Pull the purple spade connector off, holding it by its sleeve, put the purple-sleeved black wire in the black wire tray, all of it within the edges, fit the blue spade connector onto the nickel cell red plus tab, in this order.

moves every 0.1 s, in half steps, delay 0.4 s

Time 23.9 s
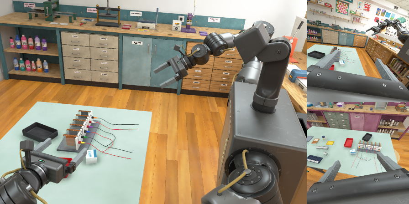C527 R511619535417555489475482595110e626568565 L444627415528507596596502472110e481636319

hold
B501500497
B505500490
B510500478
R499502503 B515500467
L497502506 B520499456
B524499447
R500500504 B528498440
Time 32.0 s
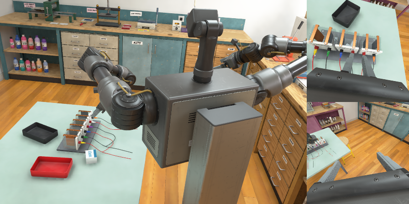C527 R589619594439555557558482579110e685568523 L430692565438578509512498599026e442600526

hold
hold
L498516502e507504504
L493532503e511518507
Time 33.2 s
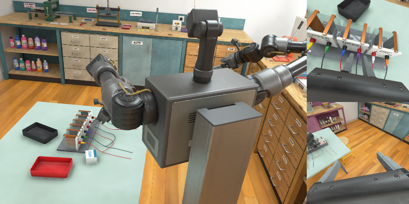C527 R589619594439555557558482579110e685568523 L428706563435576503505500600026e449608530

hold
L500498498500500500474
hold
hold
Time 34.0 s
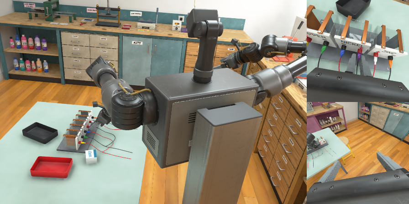C527 R589619594439555557558482579110e685568523 L427709563435576504505500600009e448611529

L511500496
L521500497
L532500495
L540500495
L540500495499500496500
L528500494
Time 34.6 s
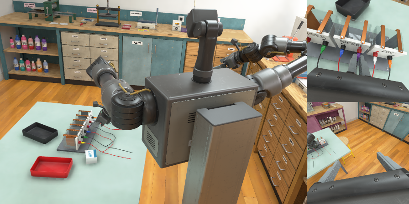C527 R589619594439555557558482579110e685568523 L427709563434575504505500600009e449611530

hold
hold
hold
hold
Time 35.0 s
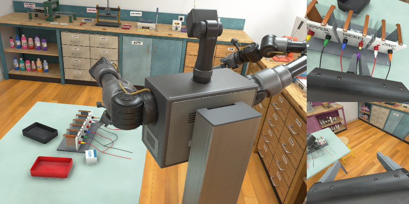C527 R590619594439555557558482579110e685568523 L433709562435576503505500600009e451612531

L502498500
hold
L498500500
hold
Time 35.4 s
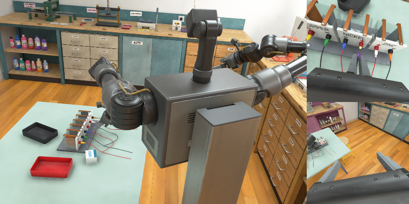C527 R589619594439555557558482579110e685568523 L432710562435576503505500600009e451612531

hold
hold
hold
L502480500
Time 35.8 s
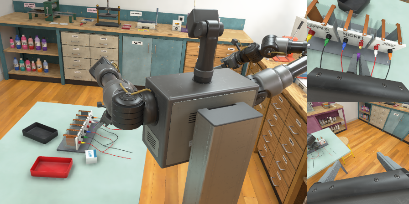C527 R590619594439555557558482579110e685568523 L432709562435576503505500600009e451612531

L500460500
L498438500
L498426500e499428496
L492416500500504500500e502410492
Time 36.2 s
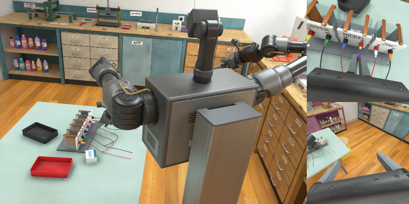C527 R590619594439555557558482579110e685568523 L432709562435576503505500600009e451612531

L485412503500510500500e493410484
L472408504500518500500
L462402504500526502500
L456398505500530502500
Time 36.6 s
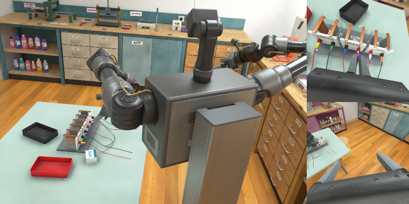C527 R589619594439555557558482579110e685568523 L432696562435576504506500600009e450602530

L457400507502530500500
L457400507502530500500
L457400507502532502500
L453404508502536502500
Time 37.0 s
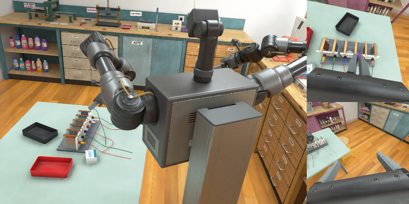C527 R590619594439555557558482579110e685568523 L426676563436575514521500598009e445583524

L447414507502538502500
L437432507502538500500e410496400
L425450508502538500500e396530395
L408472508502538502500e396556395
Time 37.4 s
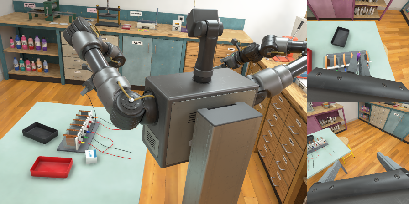C527 R590619594439555557558482579110e685569523 L417656565440575528542500591009e434567510

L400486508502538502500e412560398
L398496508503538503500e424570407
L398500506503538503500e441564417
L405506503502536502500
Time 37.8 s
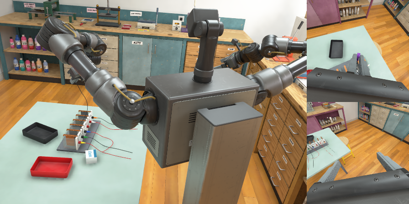C527 R590619594439555557558482579110e685568523 L403642566449574544565499576009e416564489

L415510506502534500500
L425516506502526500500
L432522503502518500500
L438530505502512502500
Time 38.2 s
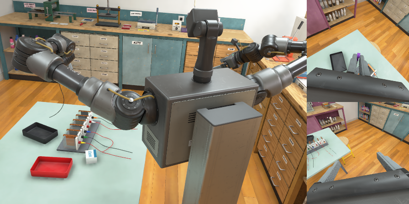C527 R589619594439555557558482579110e685568523 L382642568462573557583500556009e401577470

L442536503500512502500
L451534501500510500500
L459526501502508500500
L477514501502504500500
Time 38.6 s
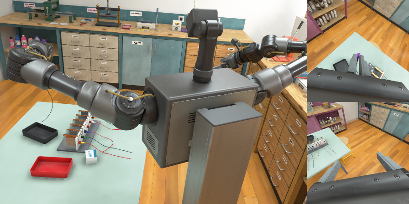C527 R589619594439555557558482579110e685568523 L366645569472572563591500541009e397584464

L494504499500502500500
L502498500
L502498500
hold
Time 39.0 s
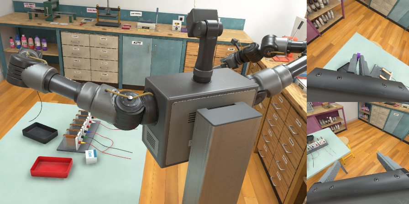C527 R589619594439555557558482579110e685568523 L357651569476572565594500535009e396590466

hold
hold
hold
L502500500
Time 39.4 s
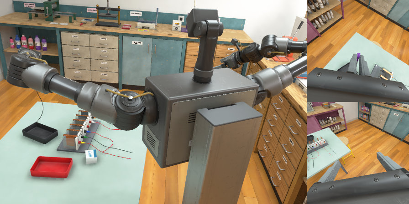C527 R590619594439555557558482579110e685568523 L356651569476572565594500535009e396590466

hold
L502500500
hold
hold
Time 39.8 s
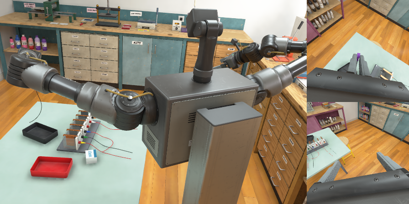C527 R589619594439555557558482579110e685568523 L356651569476572565594500535009e396590466

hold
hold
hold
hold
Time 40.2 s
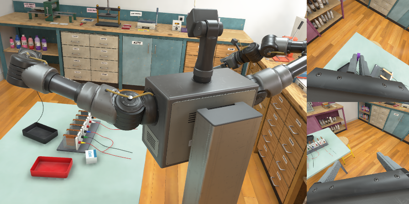C527 R589619594439555557558482579110e685568523 L357652569476572565594500535009e396590466

hold
hold
hold
hold
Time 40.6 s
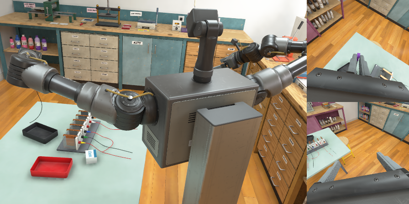C527 R589619594439555557558482579110e685568523 L357652569476572565594500535009e396590466

hold
hold
hold
hold
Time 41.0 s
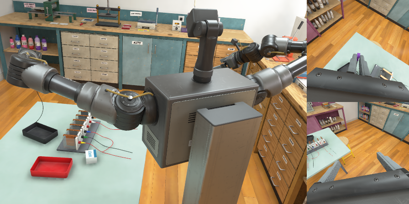C527 R589619594439555557558482579110e685568523 L357652569476572565594500535009e396590466

hold
hold
hold
L500502500
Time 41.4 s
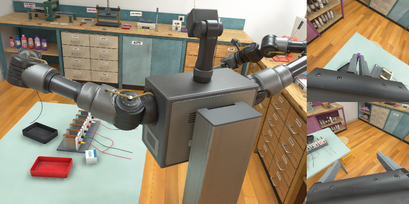C527 R589619594439555557558482579110e685568523 L357652569476572565594500535009e396590466

L500518500
L500538500
L500556498
L498568498
L496572489
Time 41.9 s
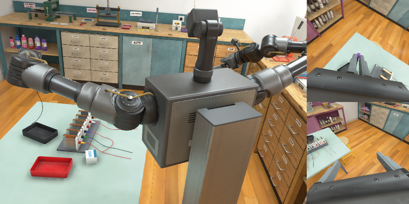C527 R589619594439555557558482579110e685568523 L357652569476572565594500535009e396590466

L495572478
L495572468
L494572464
L493572468
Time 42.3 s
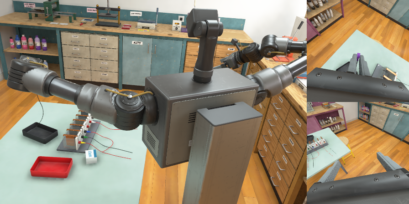C527 R589619594439555557558482579110e685568523 L357662569476572565594500535009e395596467

L494576472
L498578481
L501580488
L506576493
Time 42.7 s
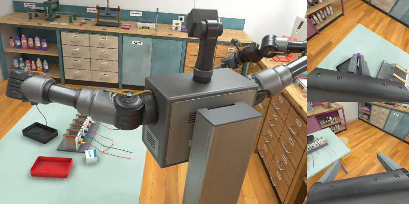C527 R589619594439555557558482579110e685568523 L355677564476572565594500535009e393604464

L506568493
L508562490
L508556490
L506546491
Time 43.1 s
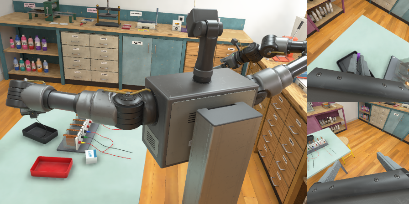C527 R589619594439555557558482579110e685568523 L355693559476572565594500535009e393612463

L503538495
L501532496
L502528498
L502518498
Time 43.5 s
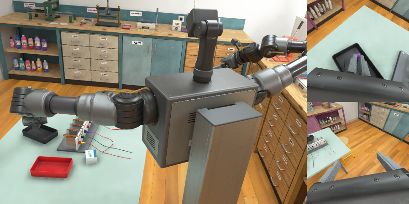C527 R589619594439555557558482579110e685568523 L356707557476572565594500535009e394620465

hold
hold
hold
hold
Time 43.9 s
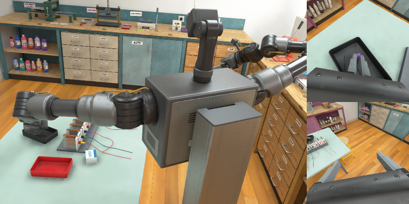C527 R589619594439555557558482579110e685568523 L357714557476572565594500535009e395625466

L500500500500500500513
hold
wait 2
L500496500
L500480500
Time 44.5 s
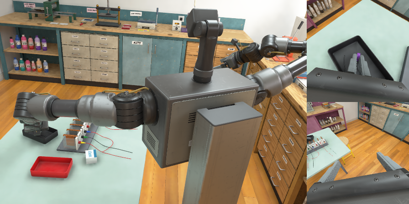C527 R589619594439555557558482579110e685568523 L357715556476572565594500535009e395626466

L500460500
L502440498
L511430498500498500500
L529426498500488500500
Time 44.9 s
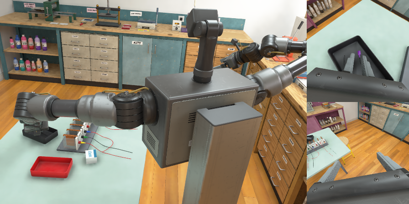C527 R589619594439555557558482579110e685568523 L357715557476572565594500535022e395626466

L551430499498478498500e492448480
L570430497498470498500
L581432495497466497500
L591440496497464497500
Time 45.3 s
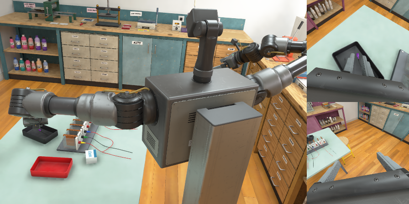C527 R589619594439555557558482579110e685568523 L358704556475572565594500535022e393618462

L591452498497464497500
L585468496498462498500
L579484495498460498503e530470597
L579498495497458497500e544474616
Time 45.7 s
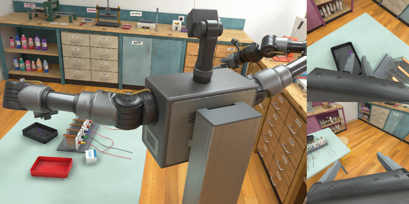C527 R589619594439555557558482579110e685568523 L371689555464573559585499553022e392609459

L579504495497458497500e555484623
L583508494497458497500e572480635
L581510494496460499500e585470632
L581510494496460499500e599462626
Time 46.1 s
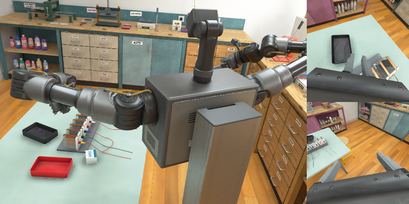C527 R589619593439555557558482579110e685568523 L389682554452574547568498573022e395603471

L580514491497458497500e608464614
L572516489496458499500e605472597
L566520490496460499500e601484582
L565536492497468497500e595502570
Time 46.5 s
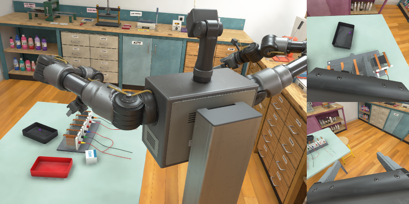C527 R589619594439555557558482579110e685568523 L405683553442575531545498589025e409598497

L565552494498478498500e585512558
L550552495498486498500e572516545
L531540497498490500500
L515524499500494500500
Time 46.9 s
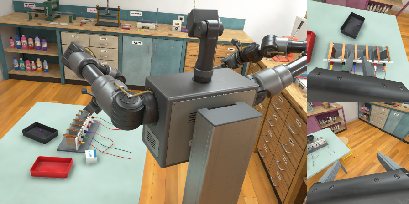C527 R590619594439555557558482579110e685568523 L420686551437576513519499598025e429592517

L504512499
L500504498
hold
hold
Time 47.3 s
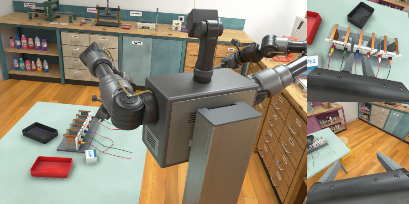C527 R590619594439555557558482579110e685568523 L430695551436577504507500600025e444595526

hold
L496514501
L487528501
L484540500
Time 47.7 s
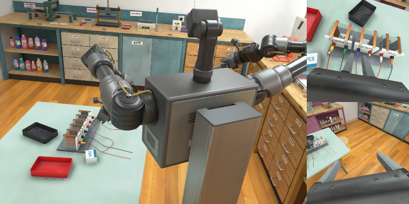C527 R589619594439555557558482579110e685568523 L431697550436577504505500600025e445597527

L482542500
L485536501
L490526500
L492518500
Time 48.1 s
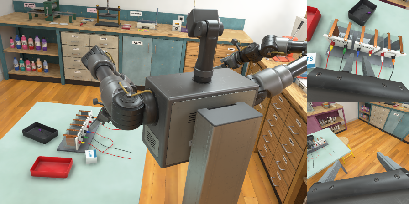C527 R590619594439555557558482579110e685568523 L430700550436577504506500600025e444599527

L492516498
L496510501
hold
L500500500
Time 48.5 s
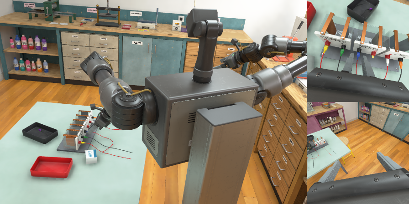C527 R589619594439555557558482579110e685568523 L427707551436577504505500600025e443605527

L500500500500500500475
hold
hold
hold
